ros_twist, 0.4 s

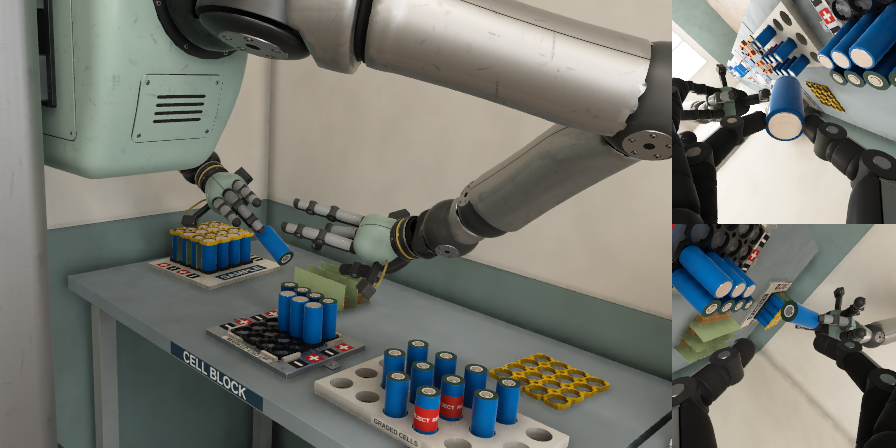R 412 -33 194, 5 92 -40, -67 33 66, 46, tips 0 -32 144, 23 101 131, 0 31 146, -23 101 131. L 429 151 193, -4 -90 -42, 74 25 -62, 25, tips 0 23 144, 23 -78 145, 0 -20 146, -23 -80 144. Base. Camera -371 -715 511, 73 64 -25, 67 -74 5

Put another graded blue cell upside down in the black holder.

right_twist: {linear: {x: 0.002, y: -0.066, z: -0.031}, angular: {x: -0.69, y: 0.05, z: 0.01}}
right_gripper: {position: 0.047}
right_thumb: {thumb_x: 0.000, thumb_y: 0.000, thumb_z: 0.000}
right_index: {index_x: 0.000, index_y: 0.002, index_z: -0.002}
right_middle: {middle_x: 0.000, middle_y: 0.000, middle_z: 0.000}
right_ring: {ring_x: 0.000, ring_y: 0.002, ring_z: -0.004}
left_twist: {linear: {x: 0.010, y: 0.016, z: -0.022}, angular: {x: 0.69, y: -0.11, z: 0.05}}
left_gripper: {position: 0.011}
left_thumb: {thumb_x: 0.000, thumb_y: 0.000, thumb_z: 0.000}
left_index: {index_x: 0.000, index_y: 0.000, index_z: 0.000}
left_middle: {middle_x: 0.000, middle_y: 0.000, middle_z: 0.000}
left_ring: {ring_x: 0.000, ring_y: 0.000, ring_z: 0.000}
cmd_vel: {linear: {x: 0.000, y: 0.000}, angular: {z: 0.000}}
